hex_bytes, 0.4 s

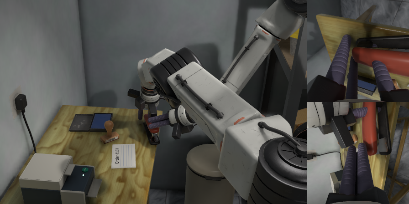R -1 684 1075, -76 50 42, 63 43 64, 6. L -18 744 1196, -6 95 30, 19 31 -93, 42. Camera 761, 0 49 87, 100 0 0

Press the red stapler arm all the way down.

8DB7656B07FF800800FFF8127DF7E08008008016B0
